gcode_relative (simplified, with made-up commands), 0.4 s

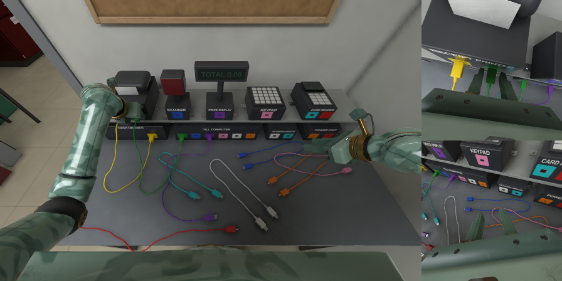R 428 -332 196, 58 36 -73, 53 -85 1, 35. L 576 289 177, 56 0 -83, 0 -100 0, 34. Base. Head 0 53. Camera 120 0 629, 60 0 -80, 0 -100 0

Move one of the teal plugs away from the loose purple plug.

T2 G91 G1 X-35.2 Y-2.8 Z30.0 A0.0 B0.2 C-1.3 S33.7
M100 (base) -0.3 -0.1 0.0
